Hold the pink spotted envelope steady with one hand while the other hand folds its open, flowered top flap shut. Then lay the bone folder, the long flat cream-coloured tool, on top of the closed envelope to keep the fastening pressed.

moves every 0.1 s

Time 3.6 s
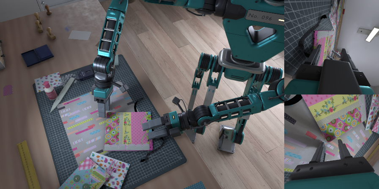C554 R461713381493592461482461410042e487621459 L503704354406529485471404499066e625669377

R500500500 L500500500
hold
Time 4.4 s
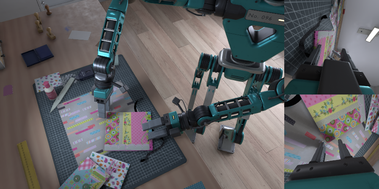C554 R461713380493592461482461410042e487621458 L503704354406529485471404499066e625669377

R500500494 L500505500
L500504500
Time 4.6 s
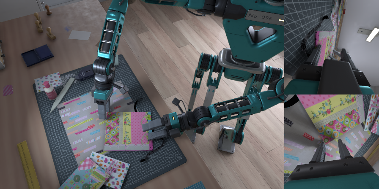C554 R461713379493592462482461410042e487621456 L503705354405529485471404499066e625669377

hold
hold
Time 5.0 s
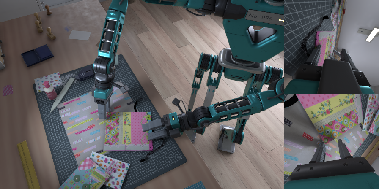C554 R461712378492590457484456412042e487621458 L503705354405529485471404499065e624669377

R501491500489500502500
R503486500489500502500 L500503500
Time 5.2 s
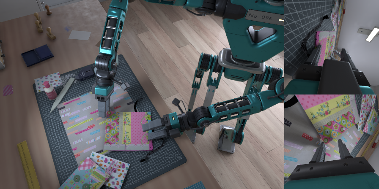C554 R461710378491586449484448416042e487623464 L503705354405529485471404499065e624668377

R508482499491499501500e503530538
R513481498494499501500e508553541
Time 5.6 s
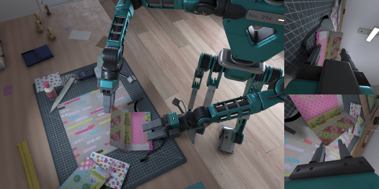C554 R468701377490581442486441420042e490641479 L503705354405529485471404499065e624668377

R527484495500500500500e503508507
R531489495
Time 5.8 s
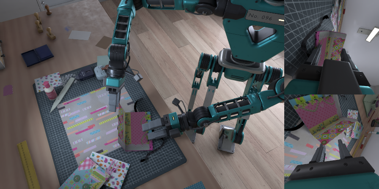C554 R474698376490581442486441420042e490644480 L503705354405529485471404499065e624668377

R535497495
R536506495
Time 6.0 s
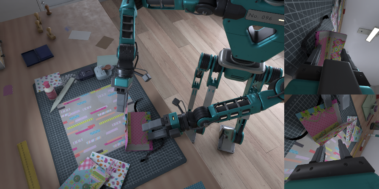C554 R482698375490581442486441420042e490643480 L503705354405529485471404499065e624668377

R534515495500500500500 L500503500
R528522495e490453473
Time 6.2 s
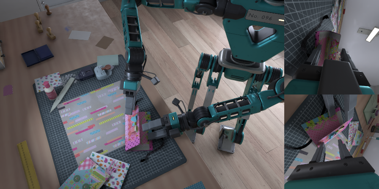C554 R489701374489581442486441420042e489639478 L503705354405529485471404499065e624668377

R521524496
R516524497
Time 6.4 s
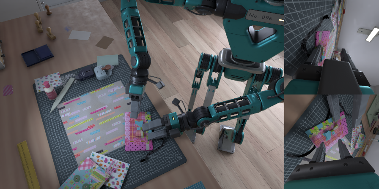C554 R494707373489581442487441420042e487627470 L503705354405529485471404499065e624668377

R508517497
R502510498
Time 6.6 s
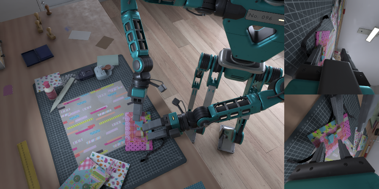C554 R495710373490581442486441420042e487625465 L503705354405529485471404499065e624668377

R500504499
hold
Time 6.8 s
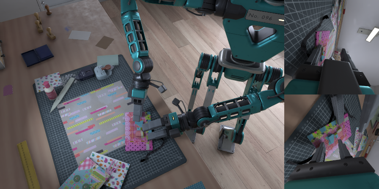C554 R495710373490581442486441420042e487625464 L503705354405529485471404499065e624668377

hold
hold
R497495501500503499496 L500500500
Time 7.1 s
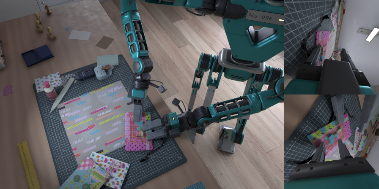C554 R495710373490581442485441420042e487625464 L503705354405529485471404499066e624668377

R494490503500506497500 L501497501
R491488505499509494500 L506489502
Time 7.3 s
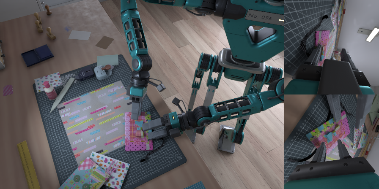C554 R493708374489581443479442422038e487626467 L504704355406529485470404499066e625669377

R488490507499513493500 L513480503
R484491508500515492500 L526476503
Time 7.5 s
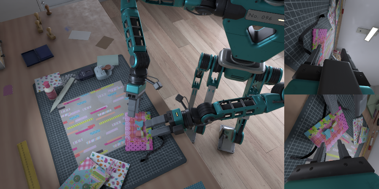C554 R490705375487581443467443425038e488630472 L507699355406529485470404499066e630674377

R481492509500516491500 L535476504
R479493511499516491500 L539480504
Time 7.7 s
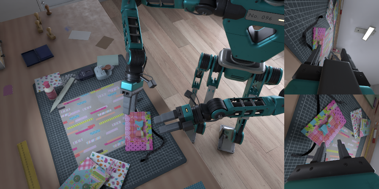C554 R486704377487582445454445430038e489638478 L516694356406529485470404499066e639679375

R476494514499516492500 L537484506
R473495515500515492500 L529490505e529507493
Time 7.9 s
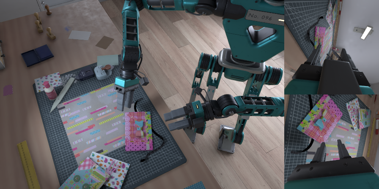C554 R480702381485583446443448437038e492647483 L524691357406529484470404499066e647683374

R471497515500515492500 L520494504
R469498516500516492500 L510498503
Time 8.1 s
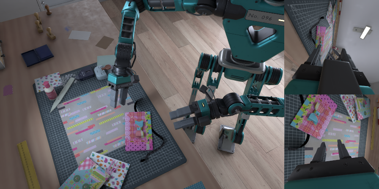C554 R474702384485584448432452444038e493651485 L528690358406529485470404499066e652684373

R468498517499516492500
R466500517499516492500
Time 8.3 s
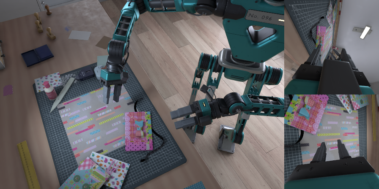C554 R466701388484584449423457453038e495653487 L528690358406529485470404499066e653684373

R465501518500516492500
R465501518500516492500
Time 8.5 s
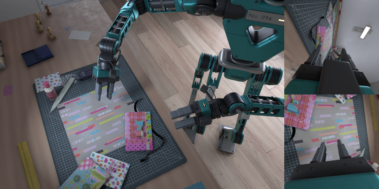C554 R458701392483586451415462463038e495655487 L528690358406529485470404499066e652684373

R465502518499516492500 L500500500
R465503517499516492500
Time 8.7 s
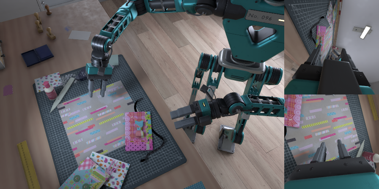C554 R451702396483586452409468475038e496655487 L528690358406529485471404499066e652684373

R465504517500515492500
R465505517500515492500
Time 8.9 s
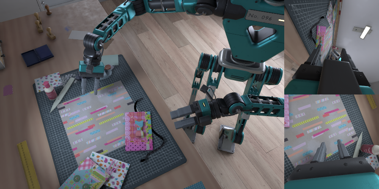C554 R443703400483587454405474485038e495654485 L528690358406529485471404499066e652684373

R466506516500516492500
R467506515499516492500
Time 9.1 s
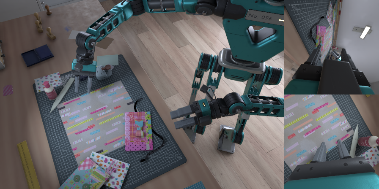C554 R435704403483588456402480498038e493652483 L528690358406529485471404499066e652684373

R468507514499515492500
R472508512500514492500
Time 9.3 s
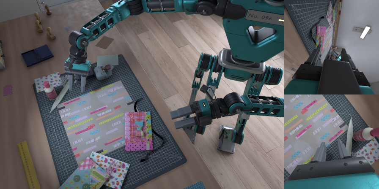C554 R428706406484589457401487509038e492650480 L528690358406529485471404499066e652684373

R475506511500513493500
R476506511500513494500
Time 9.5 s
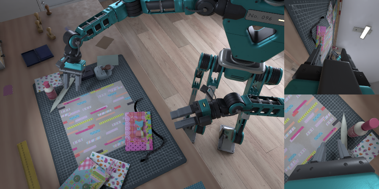C554 R423707409485590459402492519038e490649476 L528690358406529485471404499066e652684373

R476509509500514494500
R477511507499511495500
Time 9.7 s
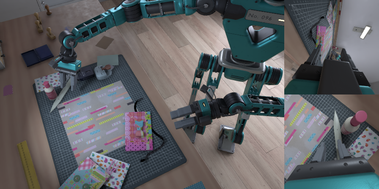C554 R418710411485590460404497529038e490652470 L528690358406529485470404499066e652684373

R479511505
R486508503500501499500
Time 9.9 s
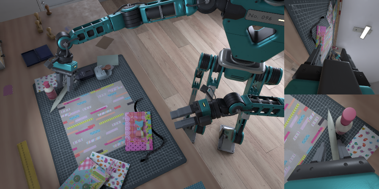C554 R413712412486590460405499531038e489654463 L528690358406529485470404499066e652684373

R494503500
hold
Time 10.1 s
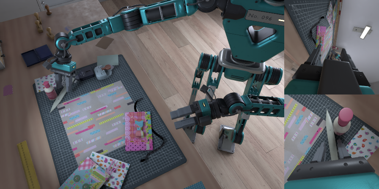C554 R413712412486591460405499531038e489654458 L528690358406529485471404499066e652684373

hold
hold
R499501499
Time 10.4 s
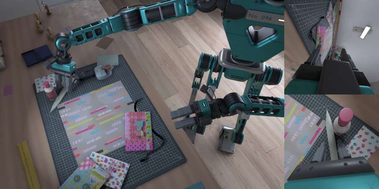C554 R413712412486591460405499531038e489654458 L528690358406529485471404499066e652684373

R500503499501501501500
R500505498
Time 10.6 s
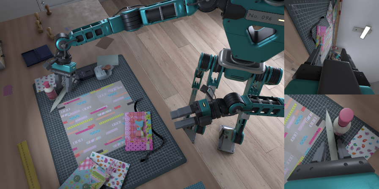C554 R413713411485591461405498532038e489654458 L528690358406529485471404499066e652684373

R499505498500501500500
R500505498500501500500
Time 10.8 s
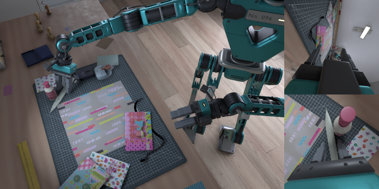C554 R413714411485591461405498532038e490655457 L528690358406529485471404499066e652684373

R500504500
R500504501
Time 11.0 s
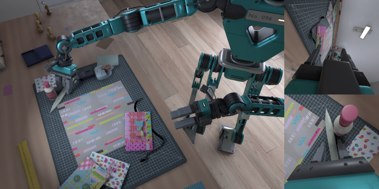C554 R413715411485591461405498533038e490655457 L528690358406529485471404499066e652684373

R500505500
R500507500
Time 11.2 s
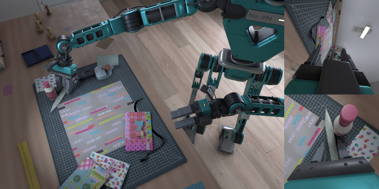C554 R413715411484591461406498533038e490655457 L528690358406529485471404499066e652684373

R500501500
hold
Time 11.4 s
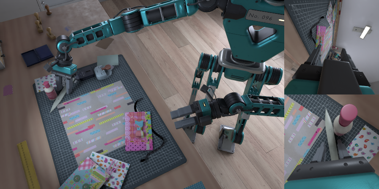C554 R413715411485591461406498533038e490655457 L528690358406529485471404499066e652684373

hold
hold
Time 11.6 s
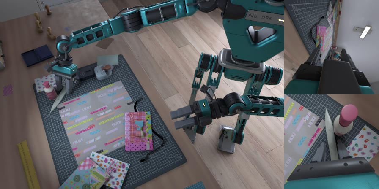C554 R413715411485591461405498533038e490655457 L528690358406529485471404499066e652684373

hold
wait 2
R500501500500500500462
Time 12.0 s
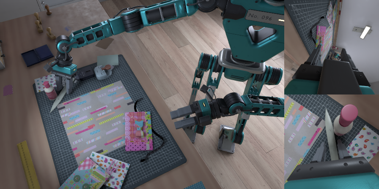C554 R413715411485591461405498533038e490655457 L528690358406529485471404499066e652684373

hold
hold
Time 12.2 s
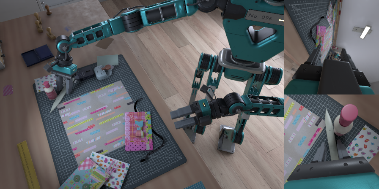C554 R413715411485591461405498533031e490655457 L528690358406529485471404499066e652684373

hold
hold
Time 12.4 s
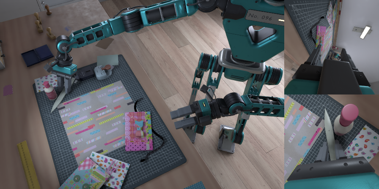C554 R413715411485591461405498533023e490655457 L528690358406529485471404499066e652684373

hold
hold
hold
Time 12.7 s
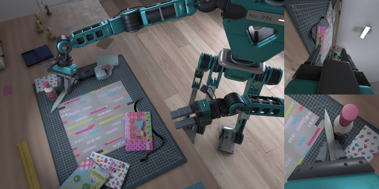C554 R413715411485591461405498533023e490655457 L528690358406529485471404499066e652684373

hold
hold
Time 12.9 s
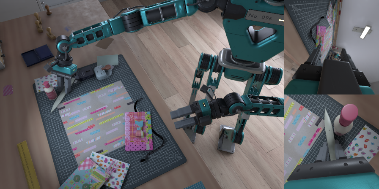C554 R413715411485591461405498533023e490655457 L528690358406529485471404499066e652684373

R502492498
R506483495
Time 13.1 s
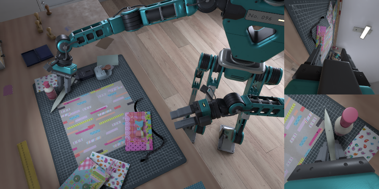C554 R413713410484591461406498533023e490655459 L528690358406529485470404499066e652684373

R516478490500499500500
R526478485500497500500
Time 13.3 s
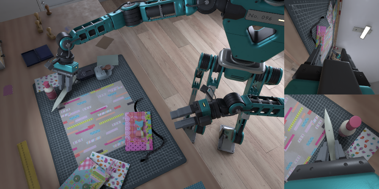C554 R418708408485591461405497532023e489653465 L528690358406529485471404499066e652684373

R535481480500495500500
R542484477499495499500
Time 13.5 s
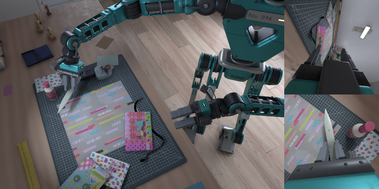C554 R426704403486591461404497528023e489649471 L528690358406529485471404499066e652684373

R546489475499495499500e500476519
R547492474500494499500e501491510
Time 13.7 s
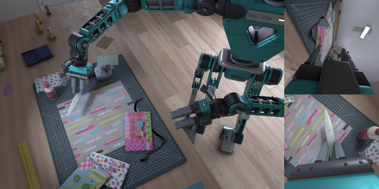C554 R437702398488591460403498524023e489643476 L528690358406529485471404499066e652684373

R546495474500494499500e502501506
R545497475499495499500e501498504
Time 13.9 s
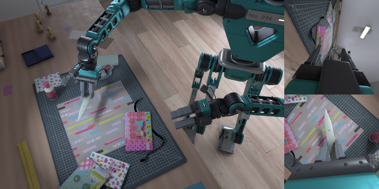C554 R447701392490591460402498520023e489643477 L528690358406529485471404499066e652684373

R546499476500496500500e499495499
R546500476500495500500e499500496
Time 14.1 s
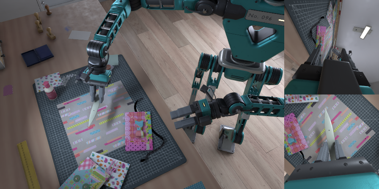C554 R457701387491591460402498517023e489642477 L528690358406529485471404499066e652684373

R545501475500495499500e500512493
R545504475500495499500e502525490
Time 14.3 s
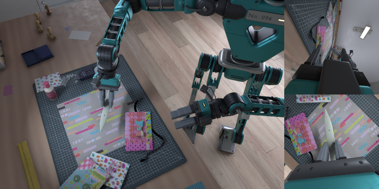C554 R467701381493591459401498513023e489644475 L528690358406529485471404499066e652684373

R546505475499494500500
R545508476499494500500
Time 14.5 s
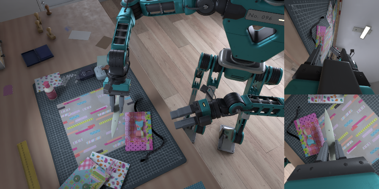C554 R478703376495591459400498509023e490650472 L528690358406529485471404499066e652684373

R543510477500494500500
R540512478500493499500
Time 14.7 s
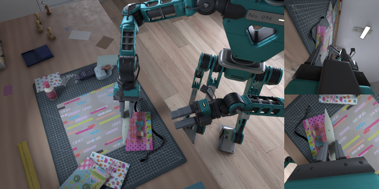C554 R487705371497591459400498504023e491657468 L528690358406529485471404499066e652684373

R534514482500493499500
R525514487500494500500
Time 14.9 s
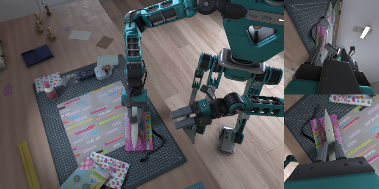C554 R494708367499591459400499499023e493662464 L528690358406529485470404499066e652684373

R515513492500495500500
R508511496500497500500
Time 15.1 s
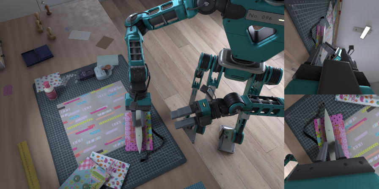C554 R497711365501591459400499495023e494665462 L528690358406529485471404499066e652684373

R503506499
hold
